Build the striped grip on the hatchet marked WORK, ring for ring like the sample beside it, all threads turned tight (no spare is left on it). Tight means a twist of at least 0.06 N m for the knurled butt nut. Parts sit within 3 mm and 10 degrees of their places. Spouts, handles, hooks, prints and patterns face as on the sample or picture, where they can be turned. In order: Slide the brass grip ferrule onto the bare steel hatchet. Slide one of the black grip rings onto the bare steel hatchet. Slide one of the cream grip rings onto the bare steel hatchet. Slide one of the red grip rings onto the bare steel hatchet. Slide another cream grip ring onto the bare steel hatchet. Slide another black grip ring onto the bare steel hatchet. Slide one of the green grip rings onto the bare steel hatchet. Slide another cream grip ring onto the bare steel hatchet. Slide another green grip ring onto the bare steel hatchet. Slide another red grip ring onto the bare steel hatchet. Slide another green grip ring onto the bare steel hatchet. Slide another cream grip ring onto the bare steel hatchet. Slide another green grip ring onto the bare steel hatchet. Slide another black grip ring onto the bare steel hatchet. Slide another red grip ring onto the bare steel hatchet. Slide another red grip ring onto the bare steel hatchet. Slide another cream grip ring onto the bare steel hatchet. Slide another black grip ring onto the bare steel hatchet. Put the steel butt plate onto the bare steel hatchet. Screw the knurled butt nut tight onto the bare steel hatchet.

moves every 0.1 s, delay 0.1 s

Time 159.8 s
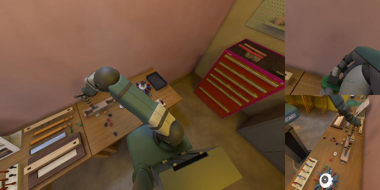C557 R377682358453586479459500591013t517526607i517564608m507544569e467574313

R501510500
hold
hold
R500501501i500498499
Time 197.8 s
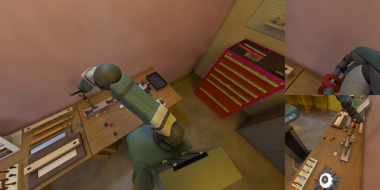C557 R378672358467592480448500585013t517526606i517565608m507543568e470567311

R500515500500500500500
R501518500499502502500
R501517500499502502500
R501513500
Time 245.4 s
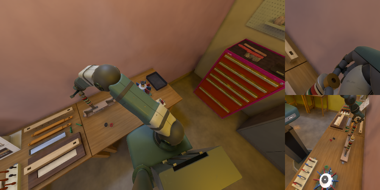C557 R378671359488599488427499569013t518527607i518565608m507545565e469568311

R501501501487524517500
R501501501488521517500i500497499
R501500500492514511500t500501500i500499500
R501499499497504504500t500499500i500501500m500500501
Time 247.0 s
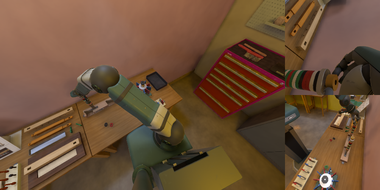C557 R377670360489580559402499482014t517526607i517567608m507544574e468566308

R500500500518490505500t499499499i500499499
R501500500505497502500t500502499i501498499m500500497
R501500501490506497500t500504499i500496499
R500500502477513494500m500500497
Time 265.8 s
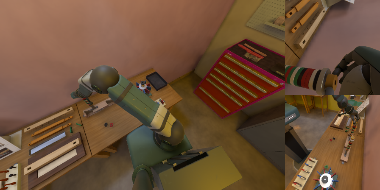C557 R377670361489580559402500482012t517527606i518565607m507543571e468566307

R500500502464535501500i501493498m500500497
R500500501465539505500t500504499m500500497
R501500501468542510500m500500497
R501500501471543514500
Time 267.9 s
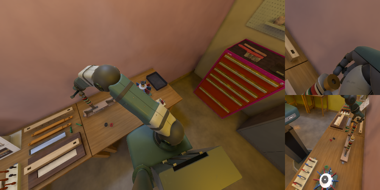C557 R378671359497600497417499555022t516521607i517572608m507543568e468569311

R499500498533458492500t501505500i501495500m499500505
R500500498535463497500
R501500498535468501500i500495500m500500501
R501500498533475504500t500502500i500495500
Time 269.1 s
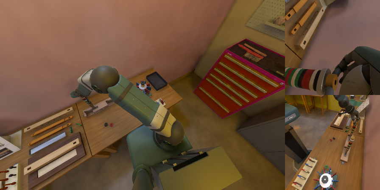C557 R378670361492584554401499487012t517527606i518565607m506543571e468566308

R501500501465539505500i501493498m500500497
R501501502468542510500m500500497
R501501501471543514500
R501501500474541517500m500500497
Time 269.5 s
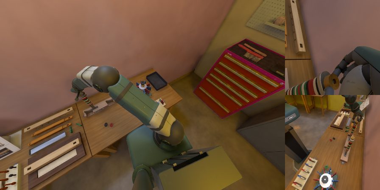C557 R378671359502600507409499541012t517527607i517565608m506543567e468569310

R501501500478538520500
R501501500482532521500
R501502500486525520500i501495498m500501499
R501501500492514513500t500501499i500498499m500501500
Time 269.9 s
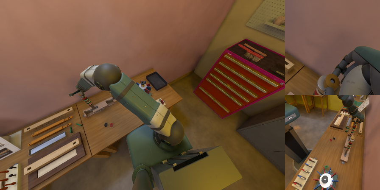C557 R377671358471594481444500583012t517527607i517565608m506543564e470567311

R500501499498504504500t500499500i500501500m500500501
R499500500505492493500t500496501i500503500
R499500500510481484500t499494500i499506500
R498499500516472480500t499493500i499506499m500499505
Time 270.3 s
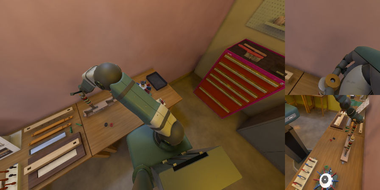C557 R377671358463591480451500587014t517526607i517567608m506544565e470567311

R498499499520466480500t500498499m500500506
R498499499524461481500i500501500m500500506
R499499499527458484500m500500505
R499499498530457488500m500500503
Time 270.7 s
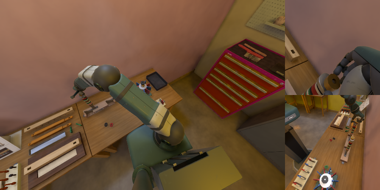C557 R378671359497600497416499555022t516521606i517572607m506543571e468569311

R499499498533458492500t501505500i501495500m500500502
R500500498535463497500
R501500498535468501500i501495500
R501500498533475504500t500502500i500495500
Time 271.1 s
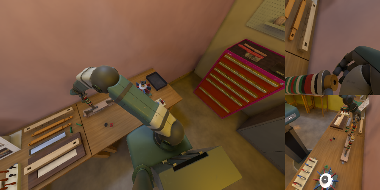C557 R378670360498590544400499498016t517525606i517568608m506543574e468567308

R501500499528482506500t500501500i500495500
R501500500518490505500t499498499i500499499
R500500500506497502500t500501499i501498498m500500499
R500500501490506497500t500504498i501496497m500500497
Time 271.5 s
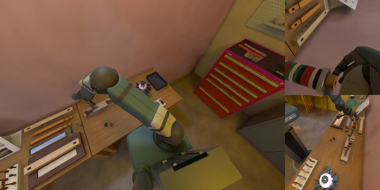C557 R377670361478567571404500471013t517526607i517565608m506543574e468566307

R500500502477514494500
R500499502469521494500t500505499i500494499m500500497
R500499501466528497500i501494499m500500497
R500500501465534501500m500500497
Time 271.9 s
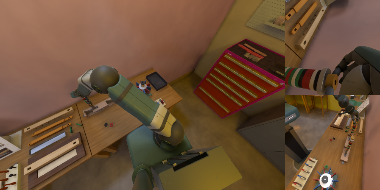C557 R377670361489580559402499482012t517527606i518565607m507543571e468566308

R501500502465539505500m500500497
R501500502467543509500t501504498m500500497
R501501501470543514500
R501501500475541518500m500500497
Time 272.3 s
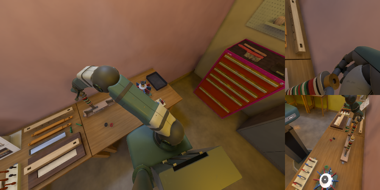C557 R378671359503600507409499542012t517528606i518565608m507543567e468569310

R502501500478537520500
R501501500482531521500
R501501500486525519500i501493497m500501498
R501501500492514512500
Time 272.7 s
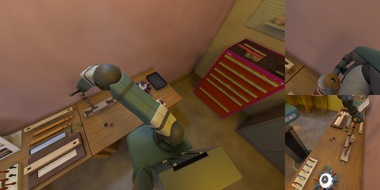C557 R377671358471594481444499583012t517528606i518565608m507543564e470567311

R500500500497505505500
hold
hold
R499500500500500500500t501503499i501495498m500501500
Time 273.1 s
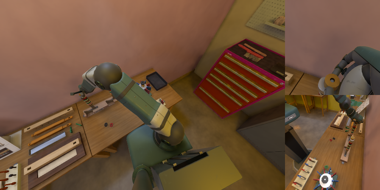C557 R377671358458588479455500590012t517528606i518565608m507544563e470566311

R499500500501499500500t500501499i500498499m500501500
R499500500505491492500t500499500i500501500m500499500
R499500500510481484500t500496500i500503500m500499500
R498499500516473480500t499494501i499505500
R498499500520466480500t499493501i499506499m500499505
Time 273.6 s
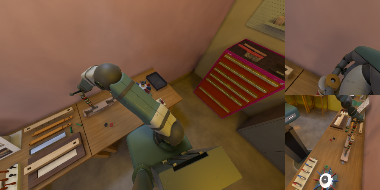C557 R377671358471594481444500583014t517526606i518567608m507544563e470567311

R499499499523461481500t499497500m500499508
R499499498527458483500t500500499i500501499m500500509
R499499498530457488500
R499499498533459492500t501505499i500495500m500501504
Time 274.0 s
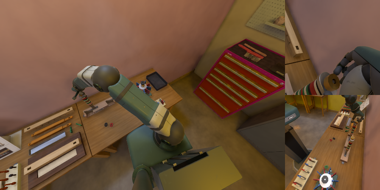C557 R378671359503600507409499541022t516521607i517572607m507543570e468569310

R500499498535463497500t501505500
R501500498536468501500i500495500
R501501498533475504500i500495500
R501500499528482506500t500502500i501495500
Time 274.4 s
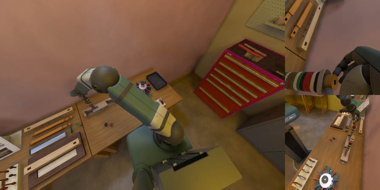C557 R377670360492583555401499487015t517525606i517567607m507544574e468566308

R501500500518490505500t499498500i500499500
R500500500506497501500t499500499i500499499m500500499
R500500501490505497500t500503498i501497498m500500497
R500500502477513495500t501505498i501495498
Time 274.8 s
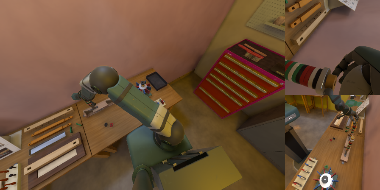C557 R377669361477565572405500470015t517525606i517566608m507544574e468566307

R500500502469521495500m500500497
R500500502465528496500t500505499i500494498m500500497
R500500502464534500500i501494498m500500497
R500500502465539505500t500504499m500500497
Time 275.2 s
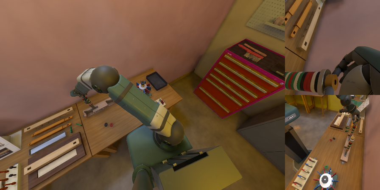C557 R378671360498590544400499498012t518527606i518565607m507544570e468567308

R501500501468542510500m500500497
R502501501471543514500
R502501501475541517500m500500497
R502501501478538520500
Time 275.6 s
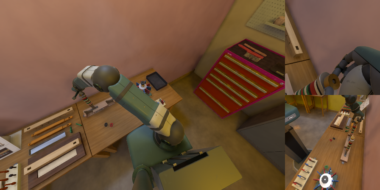C557 R378671359497600497417499555012t517527606i518565607m507544566e468569311

R501501500482532521500
R501501500486525520500t500503498i500495498m500501499
R501500500492515513500t500501500i500498500m500501500
R500500500498504504500t500499500i500501500m500500501
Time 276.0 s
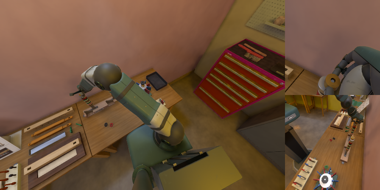C557 R377671358462590479451500587012t517527606i518565608m507544564e470567311

R499500500505492493500t500496500i500503500
R499500500510481484500t500494501i500505499
R499499500516472479500
R498499500520466479500t500498500i500503500m500499502
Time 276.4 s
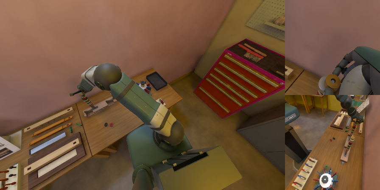C557 R377671358470594481444499583018t517524607i517569608m507544565e470567311

R499499499523461481500m500499505
R499499499527458484500i499501500m500500506
R499499498530457488500m500500506
R499499498533459492500t500506499i500495500m500500505
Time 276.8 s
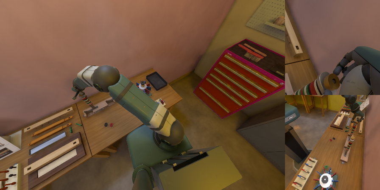C557 R378671359502600508409499541021t517522607i517571607m507543569e468569310

R500500498535463497500
R501500498535468501500
R501500498533475504500t500497500i501495500
R500500499529481506500t499497500i500499500
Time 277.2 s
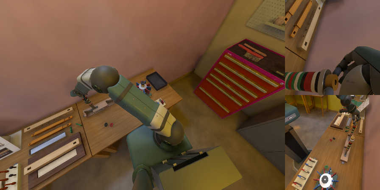C557 R378670360492584554401499487014t517526606i517567608m507543574e468566308

R500500499518490504500t499500499i500498499m500500499
R501500500506497502500t500504499i500497498m500500497
R501500501490506498500t501506499i501495498
R500500502477514494500i501495498m500500497
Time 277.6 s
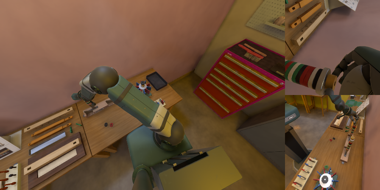C557 R377670360477565572405500470015t517525606i518565607m507543574e468566307

R500500502469521494500t501505499i501495499m500500497
R500500502466528496500i501494499m500500497
R500500502465534501500m500500497
R500500502466539505500m500500497
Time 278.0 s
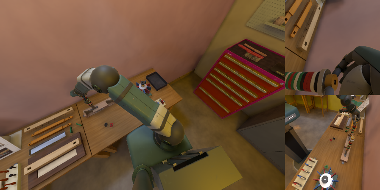C557 R378670360495587549400499492012t517527606i518565607m507543569e468567308

R501501501468542510500t500504498i501494497m500500497
R501501501471543514500
R501501501474541517500m500500497
R501501500478537520500
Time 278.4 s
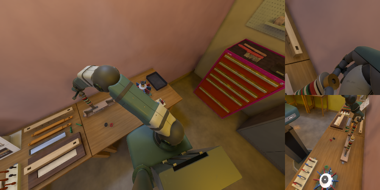C557 R378671359497600497417499555012t517528606i518565608m507543566e468569311

R502501500482531521500
R501501500486525519500m500501499
R500501500492514512500
R500500500497505505500
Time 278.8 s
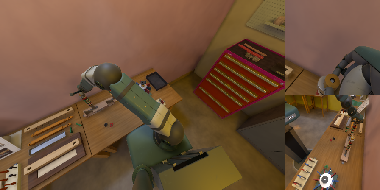C557 R377671358463591479451500587012t517528607i518565608m507544563e470567311

hold
hold
R499500499500500500500t500503498i501495498
R499500499501499499500t500501500i500498500
R499500499505491492500t500499500i500501500
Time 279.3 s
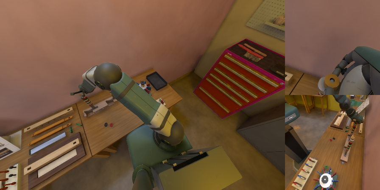C557 R377671358458588479456500590012t517528607i518565608m507544563e470566311

R498500499511481484500t500496501i500503500
R498500500516472480500t499494500i499505500
R498499500519466480500t499494500i499505500m500499505
R499499499523461481500t500498499m500498507
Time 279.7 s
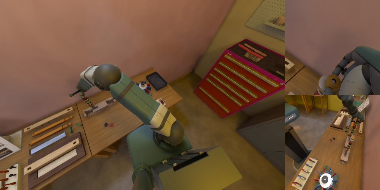C557 R377671358475595482440499580016t517525607i517568608m507544563e469568311

R499499499527458484500m500499508
R499499499531457488500m500500506
R499499498533459492500t501505500i501495500m499501505
R500499498535463497500
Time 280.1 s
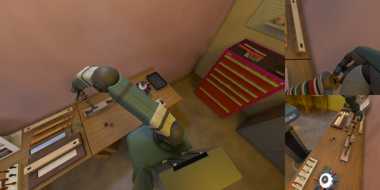C557 R378671360504598519403499526021t517522606i517572608m507543571e468569310

R501500498535468501500i501495500
R501501498533475504500t500502500i500495500
R501500498529481506500t500502500i500495500
R501500499518490505500t500498500i500499500
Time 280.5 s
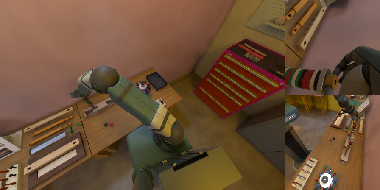C557 R377670360486577563402499478014t517526607i518566608m506543574e468566307

R500500501505497502500t500500499i501498498m500500499
R500500502490506497500t500503498i501496497m501500497
R500500502478513494500t500505498i501495497
R500499502469521495500m500500497
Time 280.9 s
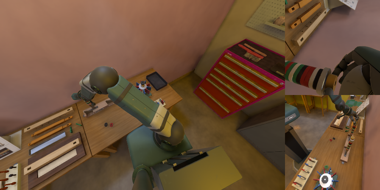C557 R377670361478567571404500471014t517525606i518565608m506543574e468566307

R500499501465528497500t500505499i500494499m500500497
R500499501464534500500t500504499m500500497
R500500501465539504500i501494498m500500497
R501501502468542510500m500500497
